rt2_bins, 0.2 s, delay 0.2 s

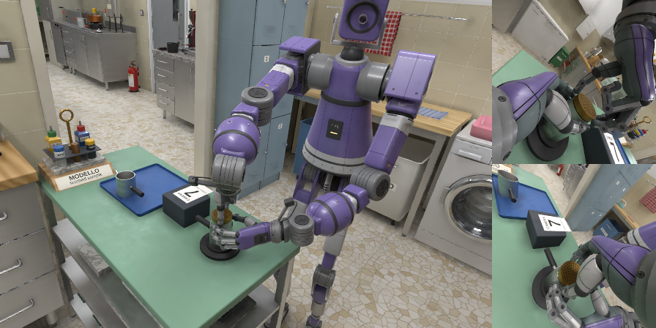R 510 -145 946, 0 0 -100, -86 -51 0, 55, tips 16 10 124, 24 81 126, 6 81 126, -10 43 55. L 514 -136 916, -9 -99 -14, -99 8 9, 53, tips 15 -11 124, 21 -76 125, 4 -80 125, -12 -81 122. Base. Camera 1134 267 1486, -78 -44 -45, -52 85 8

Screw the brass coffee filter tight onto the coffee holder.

0 128 128 128 128 127 197 68 128 125 128 128 135 128 128 135 127 128 126 132 128 128 128 128 128 128 154 128 128 128 128 128 128 128 128 128 128 128 128 128 128 128
